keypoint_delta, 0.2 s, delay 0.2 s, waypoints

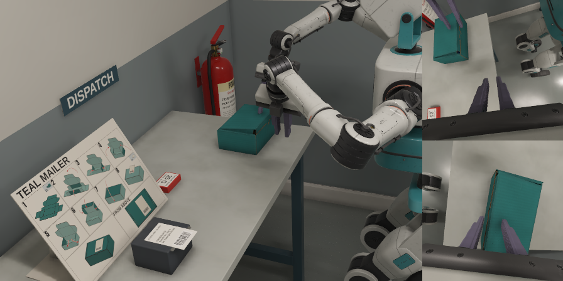R 131 796 1695, -22 97 -9, -89 -17 43, 45. L 147 707 1369, 7 90 44, 89 14 -43, 20. Base. Camera 1698, -4 47 88, 100 9 0

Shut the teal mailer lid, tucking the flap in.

R496513500508498498516506494 L500500500 B500500500
